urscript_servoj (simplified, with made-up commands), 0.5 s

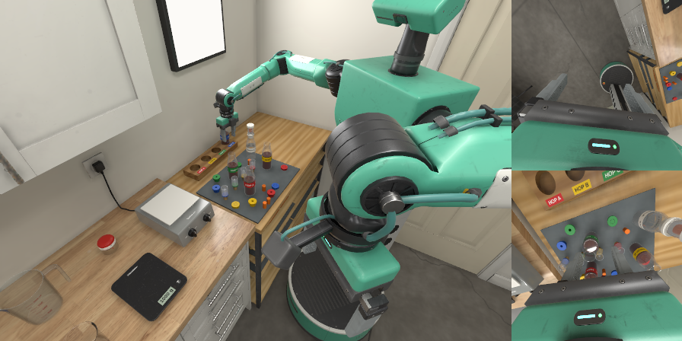R joints 62 80 -77 103 -99 77 -99, 491 -516 249, 0 -1 -100, -84 -54 0, 56. L joints -24 127 29 95 123 -87 21, 542 450 589, 0 0 -100, 0 -100 0, 110. Torso joints 886. Base. Camera 689 583 932, -23 -74 -64, -95 30 -1
right: servoj([1.0773, 1.3950, -1.3460, 1.8010, -1.7219, 1.3375, -1.7252])
right: rq_move(126)
left: servoj([-0.4133, 2.2106, 0.4994, 1.6552, 2.1479, -1.5230, 0.3609])
left: rq_move(0)
set_torso([0.886])
set_base([0.000, 0.000, 0.0000])

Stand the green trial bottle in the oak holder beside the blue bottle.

right: servoj([1.0252, 1.3140, -1.3652, 1.8319, -1.7922, 1.2961, -1.6060])
left: servoj([-0.4106, 2.2091, 0.4989, 1.6574, 2.1473, -1.5235, 0.3617])
set_base([0.000, 0.000, 0.0006])
